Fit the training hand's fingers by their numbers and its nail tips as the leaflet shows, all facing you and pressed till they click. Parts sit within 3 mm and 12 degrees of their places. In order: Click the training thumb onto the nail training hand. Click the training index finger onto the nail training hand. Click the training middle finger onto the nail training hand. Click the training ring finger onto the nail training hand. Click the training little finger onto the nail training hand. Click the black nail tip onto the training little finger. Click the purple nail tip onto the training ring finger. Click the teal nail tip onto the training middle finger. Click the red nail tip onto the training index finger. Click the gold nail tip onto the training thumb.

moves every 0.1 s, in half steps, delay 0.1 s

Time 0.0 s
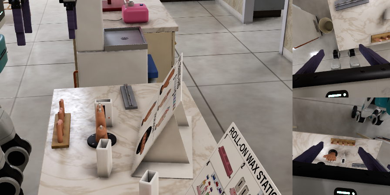C525 R401609603500600500492500600128e336564573 L423635704500600500508500400128e390575771

hold
B505500500
B516500500
B526500500
B526500500
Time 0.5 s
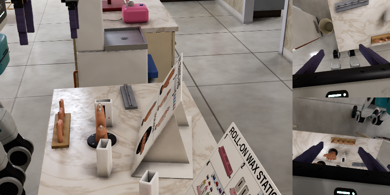C525 R406608604500600500492500600128e342564573 L429634704500600500508500400128e396575771

B516500500
hold
hold
hold
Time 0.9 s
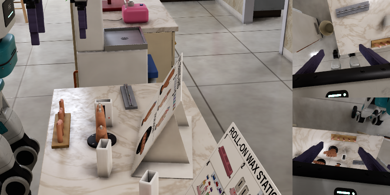C525 R410608604500600500492500600128e346564573 L433634704500600500508500400128e400575771

hold
hold
hold
R502514499500514500460
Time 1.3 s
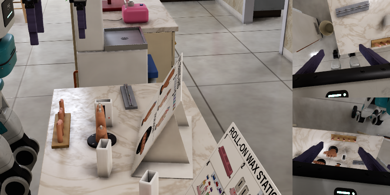C525 R411609604500600500492500600128e346564573 L433635704500600500508500400128e400575771

R506530499500528500460
R510550497500542500460
R511568496500552500460
R515584494500556500460
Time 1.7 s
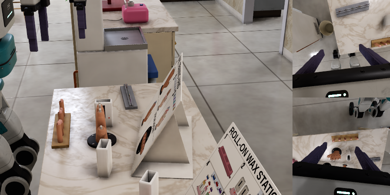C525 R412619604500600500522500598088e346566572 L433635704500600500508500400128e400575771

R518592495500556500460
R518596495500556500460
R518598495501558497469e511510496
R518598495501558497500
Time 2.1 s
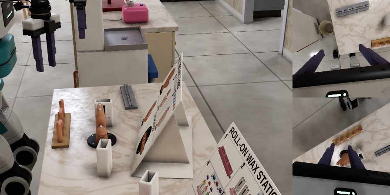C525 R416640602500600500561500579048e349570570 L433635704500600500508500400128e400575771

R518596495499556498500
R518596495500556500500
R518594495502556499500
R516584496501558497500
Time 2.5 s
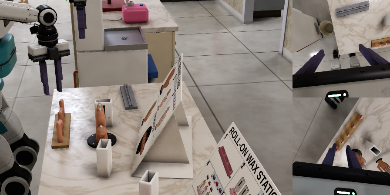C525 R420659601499600500586501551036e354571570 L433635704500600500508500400128e400575771

R511570496499556498500
R508550498499544498500
R506532499501530497500
R503514498501514497500
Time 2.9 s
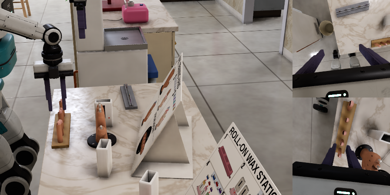C525 R422673601500600500599500516036e361572571 L433635704500600500508500400128e400575771

R502504499500504500500
hold
hold
R500512500
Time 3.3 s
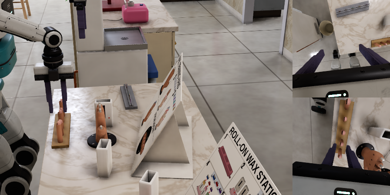C525 R422674600500600500599500512036e362573571 L433635704500600500508500400128e400575771

R502528499
R502546499
R500558500
R500556500
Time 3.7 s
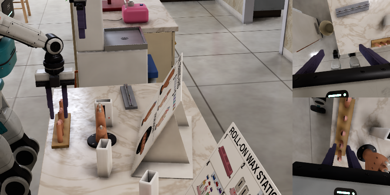C525 R422684600500600500599500512036e366576571 L433635704500600500508500400128e400575771

R500544500
R500526500
R500514500
R500506500
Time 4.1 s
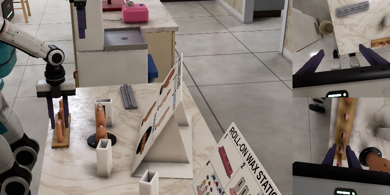C525 R422690600500600500599500512036e369578571 L433635704500600500508500400128e400575771

hold
hold
R500500500500500500464
hold
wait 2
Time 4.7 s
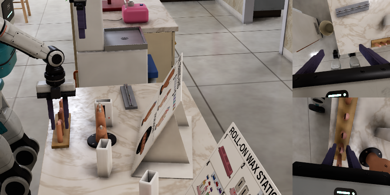C525 R422691600500600500599500512020e369579571 L433635704500600500508500400128e400575771

hold
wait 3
R500488500
R500474500
R500452500e478478501
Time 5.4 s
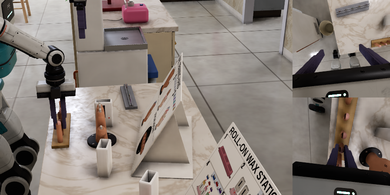C525 R422689600500600500599500512019e368578571 L433635704500600500508500400128e400575771

R503434498e471472502
R516418491e474474503
R529410482e483476507
R545414470e500478512
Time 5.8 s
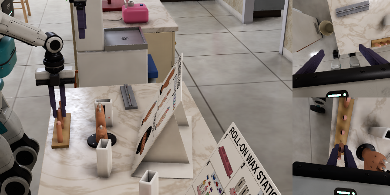C525 R425673599500600500599500512019e362572572 L433635704500600500508500400128e400575771

R557426463
R568438457
R577450452
R583464447499502498500
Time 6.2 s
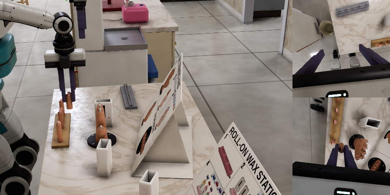C525 R438658590499600500599501512019e369569576 L433635704500600500508500400128e400575771

R586478445
R584502446
R578526451
R554546465
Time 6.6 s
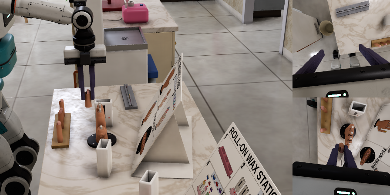C525 R456655579499600501599501512019e385574583 L433635704500600500508500400128e400575771

R526554481
R509546491
R503530496
R500514500
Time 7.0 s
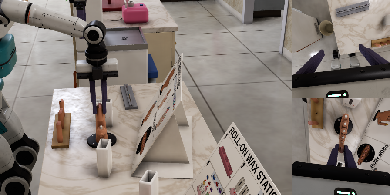C525 R462665576500600500599500512019e389579584 L433635704500600500508500400128e400575771

R500504500
hold
hold
R502504499
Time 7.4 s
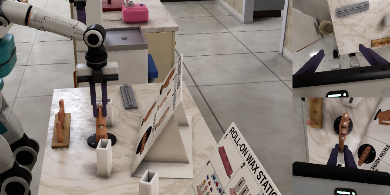C525 R462666576500600500599500511019e389579584 L433635704500600500508500400128e400575771

R502510499500498500500
R500512500
R500510500
R500510500
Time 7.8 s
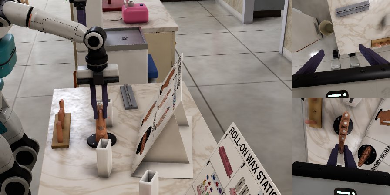C525 R462668575500600500599500512019e390580584 L433635704500600500508500400128e400575771

R500510500
hold
hold
hold
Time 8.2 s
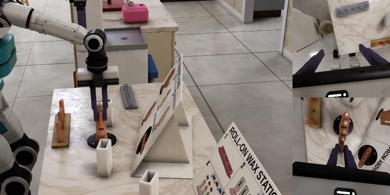C525 R462670576500600500599500512019e390581584 L433635704500600500508500400128e400575771

R500508500
R500514500
R500516500
R500514500
R499520498
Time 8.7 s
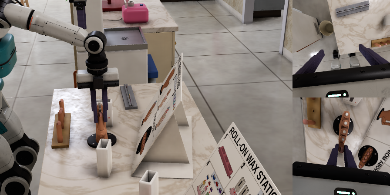C525 R462671576501600500599500512019e391581584 L433634705500600500508500400128e400575771

R499524498
R499524498
hold
hold
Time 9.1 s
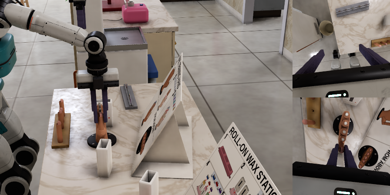C525 R462672576501600500599499512019e391582584 L433635705500600500508500400128e400575771

R499514498
R499504498
R499500498
R499496498
R499494498
hold
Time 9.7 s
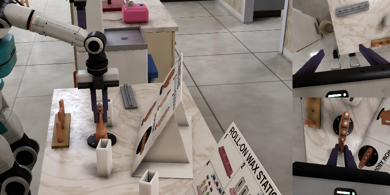C525 R462672576500600500599500512019e390581584 L433635704500600500508500400128e400575771

hold
R500496500
R500498500500500500517
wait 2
R500500500
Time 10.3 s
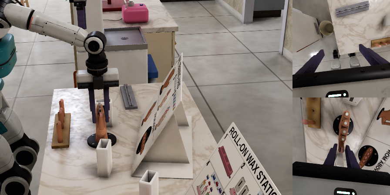C525 R462671575501600500599499512036e390581584 L433635704500600500508500400128e400575771

hold
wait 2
R500486500
R500470500
R496452505
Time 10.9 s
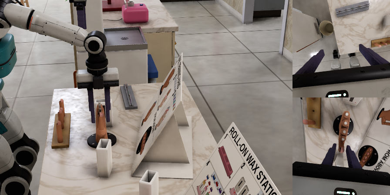C525 R462669576501600500599500512036e390580584 L433635704500600500508500400128e400575771

R488446516
R469462543
R451486569
R442500581
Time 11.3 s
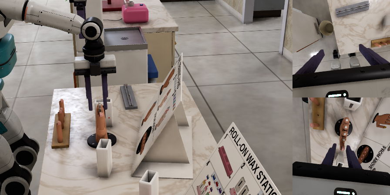C525 R459661580501600500599499512036e385575583 L433635704500600500508500400128e400575771

R441504583501500502500
R441508583
R443510582
R443512582
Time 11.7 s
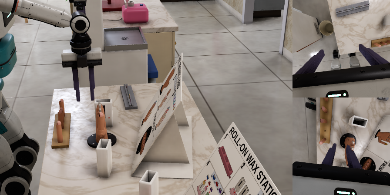C525 R446662598501600499599499512036e377568582 L433635704500600500508500400128e400575771

R442514581
R442516581
R442518581e500490509
R444520580e507500505
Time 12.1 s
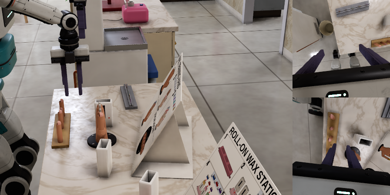C525 R433665616501600499599500512036e374562584 L433635704500600500508500400128e400575771

R445526577e516506505
R453528568e522510506
R461530554e525516504
R476526534e522518502
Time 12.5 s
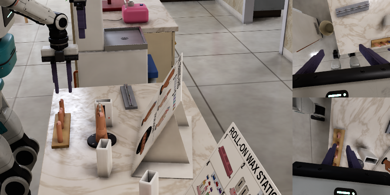C525 R420671634500600499599500512036e379564586 L433635704500600500508500400128e400575771

R487522519e515518498
R495512507e507512496
R499504503
hold
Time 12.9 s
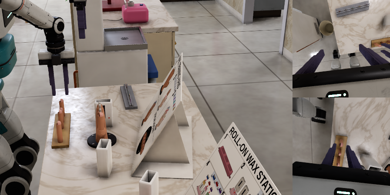C525 R418674638500600500599500512036e381566586 L433635704500600500508500400128e400575771

hold
R499514498
R499530498
R500546500e525532495
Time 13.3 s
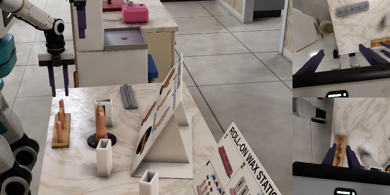C525 R418677637500600500599500512036e382566586 L433635704500600500508500400128e400575771

R500556500e528542493
R500552500
R500540500
R500526500
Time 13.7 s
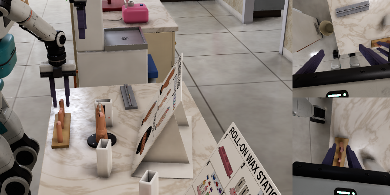C525 R418689637500600500599500512036e389573587 L433635704500600500508500400128e400575771

R500516500
R500508500
hold
hold
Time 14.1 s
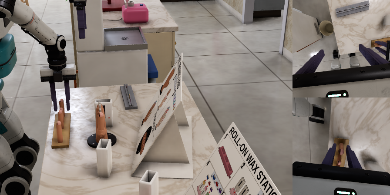C525 R418691637500600500599500512036e390574588 L433635704500600500508500400128e400575771

R500500500500500500464
hold
hold
hold
hold
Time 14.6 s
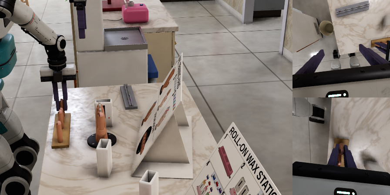C525 R418691637500600500599500512017e390574588 L433635704500600500508500400128e400575771

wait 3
R500488500
R500472500
R501450497
R505434493
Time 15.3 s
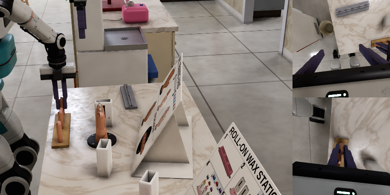C525 R418688637500600500599500512017e388573587 L433635704500600500508500400128e400575771

R519420480
R531414465
R539422451
R548434439
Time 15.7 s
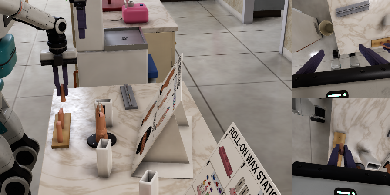C525 R421671633500600500599499512017e378569581 L433635704500600500508500400128e400575771

R557446429
R560454427
R563464424
R565470420
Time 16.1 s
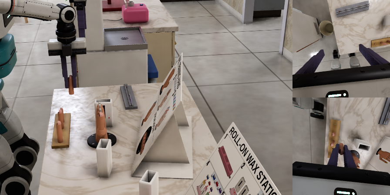C525 R435657616500600501599500512017e373571577 L433635704500600500508500400128e400575771

R565478420
R567484419
R567492419
R565498420
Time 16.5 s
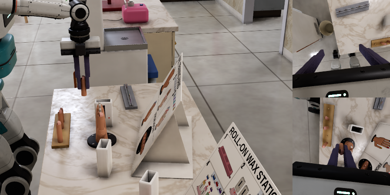C525 R449653599499600501599500512017e379573580 L433635704500600500508500400128e400575771

R556504432
R544510448
R526516469
R511520487
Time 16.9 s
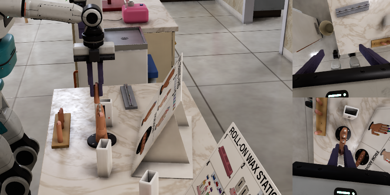C525 R459654586499600501599500512017e385576582 L433635704500600500508500400128e400575771

hold
R500504500
hold
hold
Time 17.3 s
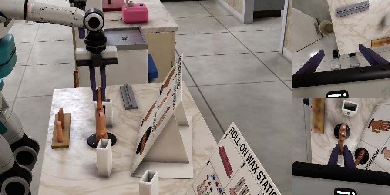C525 R461656585500600500599500512017e386577583 L433635704500600500508500400128e400575771

R500506500
R500510500
R500512500
R500512500
hold
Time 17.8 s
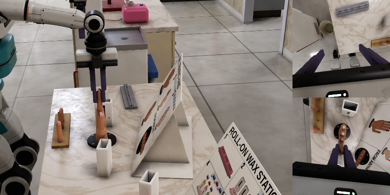C525 R461658585500600500599500512017e387578582 L433635704500600500508500400128e400575771

hold
R500500500
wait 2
R500508500
R500514500
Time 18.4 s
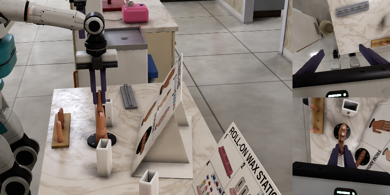C525 R461659585500600500599500512017e387578582 L433635704500600500508500400128e400575771

R500516500
R500514500
R500520500
R500524500
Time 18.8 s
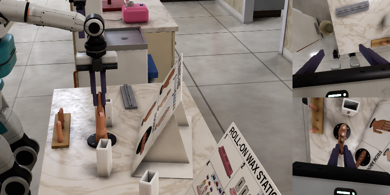C525 R461660585501600500599499512017e387578582 L433634705500600500508500400128e400575771

R500524500
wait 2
R500514500
R500506500
R500500500
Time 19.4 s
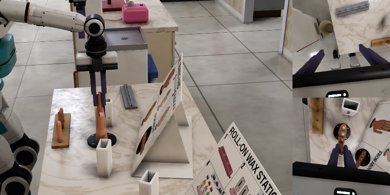C525 R461661585500600500599500512017e387578583 L433635705500600500508500400128e400575771

R500496500
hold
hold
R500498500
R500500500500500500519
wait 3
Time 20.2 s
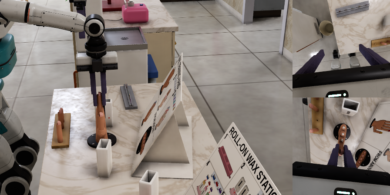C525 R461661585500600500599500512017e387578582 L433635704500600500508500400128e400575771

hold
hold
hold
hold
R500486500e498502497
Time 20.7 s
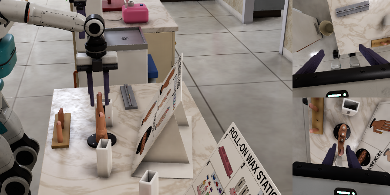C525 R461661585500600500599500512036e387578582 L433635704500600500508500400128e400575771

R500470500
R500450500
R494436501
R468444504
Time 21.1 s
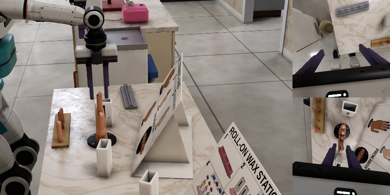C525 R461652585500600500599500512036e386577582 L433635704500600500508500400128e400575771

R439466506
R420498504
R413528505
R414548507
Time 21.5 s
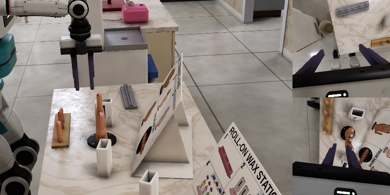C525 R444649586501600500599499512036e370576573 L433635704500600500508500400128e400575771

R417558508e433558450
R426568507e442578454
R435574507
R453572506
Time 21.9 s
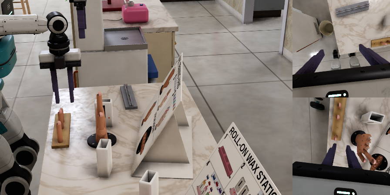C525 R428663587501600500599499512036e357592563 L433635704500600500508500400128e400575771

R470564503
R482550501
R491532500
R497516499
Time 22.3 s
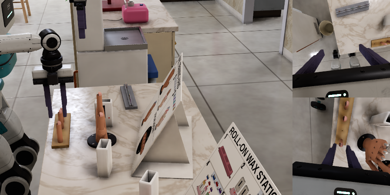C525 R424674588500600500599500512036e354603561 L433635704500600500508500400128e400575771

hold
hold
hold
R500512500
R500528500
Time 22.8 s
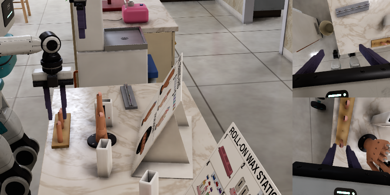C525 R424675588500600500599500512036e354603561 L433635704500600500508500400128e400575771

R502546499
R502556499
R500552500
R500542500
